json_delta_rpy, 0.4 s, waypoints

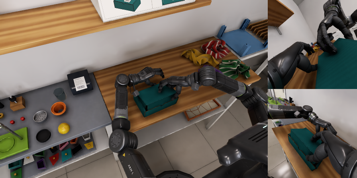R 508 -81 99, -5 39 -92, 88 45 15, 62, tips 15 9 125, 24 84 126, 7 86 125, -10 40 66, -21 39 60. L 620 -96 85, -11 -70 -70, -10 71 -70, 48, tips 16 -16 124, 24 -78 125, 6 -79 125, -10 -41 66, -21 -39 59. Base. Camera 135 305 833, 53 -27 -81, -44 -90 1

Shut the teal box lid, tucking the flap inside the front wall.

{"right": {"position": {"x": -12.5, "y": -2.8, "z": -14.0}, "rotation": {"roll": -4.3, "pitch": 9.8, "yaw": -0.7}, "grip": 0.78, "thumb": {"thumb_x": 0.1, "thumb_y": -6.6, "thumb_z": 0.0}, "index": {"index_x": 0.0, "index_y": 6.6, "index_z": 0.0}, "middle": {"middle_x": -0.9, "middle_y": 7.6, "middle_z": 0.6}, "ring": {"ring_x": 0.0, "ring_y": 0.0, "ring_z": 0.1}, "little": {"little_x": -0.3, "little_y": 0.0, "little_z": -0.7}}, "left": {"position": {"x": 13.1, "y": 27.0, "z": 30.0}, "rotation": {"roll": 0.0, "pitch": 0.1, "yaw": 0.1}, "grip": 0.51, "thumb": {"thumb_x": 1.0, "thumb_y": 0.1, "thumb_z": 0.0}, "index": {"index_x": 0.0, "index_y": -0.2, "index_z": 0.0}, "middle": {"middle_x": 0.0, "middle_y": -0.1, "middle_z": -0.2}, "ring": {"ring_x": 0.0, "ring_y": 0.0, "ring_z": 0.1}, "little": {"little_x": 0.2, "little_y": 0.0, "little_z": 0.1}}, "base": {"forward": 0.1, "left": 0.1, "turn_left": 0.0}}
